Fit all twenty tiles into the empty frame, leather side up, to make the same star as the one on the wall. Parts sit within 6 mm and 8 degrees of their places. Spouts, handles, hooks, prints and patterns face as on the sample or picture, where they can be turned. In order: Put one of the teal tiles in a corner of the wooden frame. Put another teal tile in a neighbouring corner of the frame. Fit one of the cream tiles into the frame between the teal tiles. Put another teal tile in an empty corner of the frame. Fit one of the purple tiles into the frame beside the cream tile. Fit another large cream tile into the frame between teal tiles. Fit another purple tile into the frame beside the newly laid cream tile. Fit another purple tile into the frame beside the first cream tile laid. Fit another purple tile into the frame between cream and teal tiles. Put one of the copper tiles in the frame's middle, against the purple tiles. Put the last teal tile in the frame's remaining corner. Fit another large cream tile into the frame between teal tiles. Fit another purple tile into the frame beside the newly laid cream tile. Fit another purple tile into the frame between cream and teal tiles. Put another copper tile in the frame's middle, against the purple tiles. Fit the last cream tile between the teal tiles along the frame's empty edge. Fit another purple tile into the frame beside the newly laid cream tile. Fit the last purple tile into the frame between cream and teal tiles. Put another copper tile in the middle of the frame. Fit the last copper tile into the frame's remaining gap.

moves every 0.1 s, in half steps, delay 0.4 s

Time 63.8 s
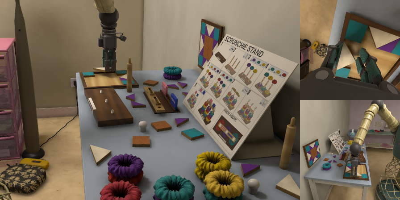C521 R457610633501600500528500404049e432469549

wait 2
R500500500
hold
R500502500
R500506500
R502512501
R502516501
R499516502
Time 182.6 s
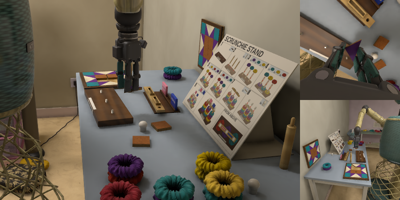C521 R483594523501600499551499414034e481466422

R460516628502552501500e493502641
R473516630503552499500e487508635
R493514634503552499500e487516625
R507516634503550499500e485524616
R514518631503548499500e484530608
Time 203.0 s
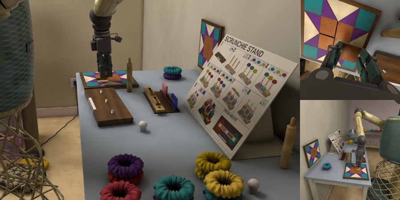C521 R454606601505600507527506404049e487484501

R501504498
hold
hold
R502506501
R502510501
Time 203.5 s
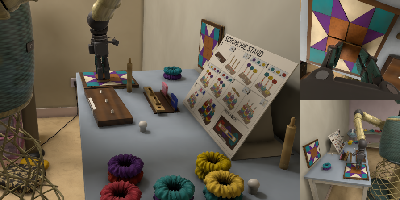C521 R453610606505599509527507404049e486487506

R500508500
R499504497
R496502495
R496500495
R499502497493500503500
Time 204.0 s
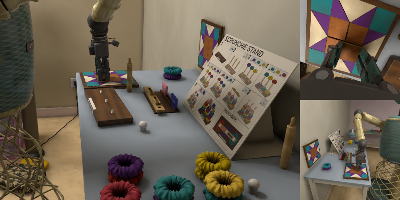C521 R453612606506599509527507404049e486488507

R502506501488500506500
R501508503487500508500
R501506503491500506500
hold
hold
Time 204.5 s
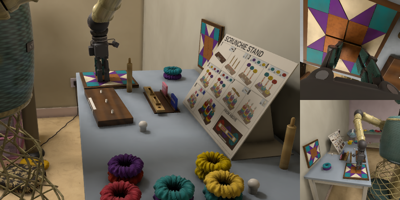C521 R453613605503600505527504404049e487490508

hold
R500500500500500500520
hold
hold
hold
R500494500
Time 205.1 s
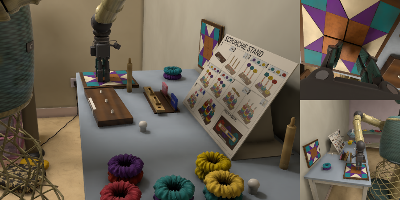C521 R453614605500600501527500404050e487492509

R500484500
R500464500e500488490
R501440498e499474480
R501420498e495462475
R498408499e492456473
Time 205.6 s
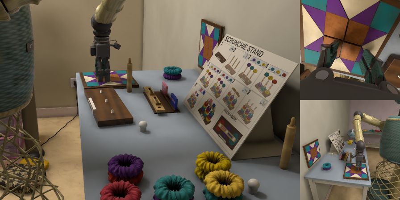C521 R453613606500600501527500404070e487491509

R497416501e493462475
R500436500e494472484
R502462501e496484492
Re499496497
hold
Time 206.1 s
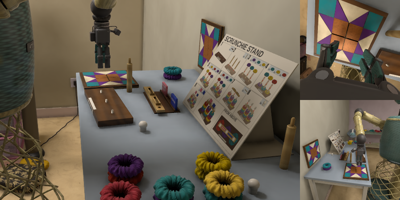C521 R453596605501600501527501404070e486483503

R498500499
R498500499
hold
hold
hold
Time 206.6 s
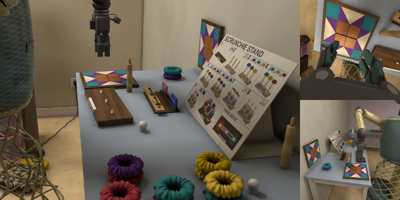C521 R453586606500600501527500404069e485479500

hold
hold
hold
hold
hold
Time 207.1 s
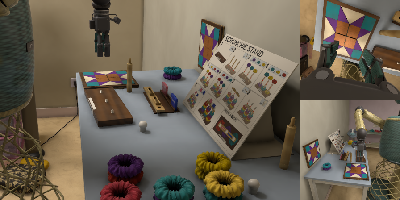C521 R453586606500600501527500404069e485479500

hold
hold
hold
hold
hold
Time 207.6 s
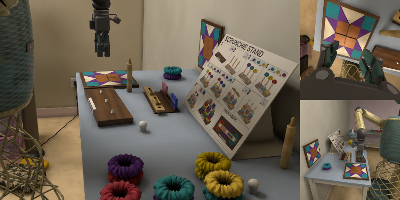C521 R453586606500600501527500404069e485479500

done
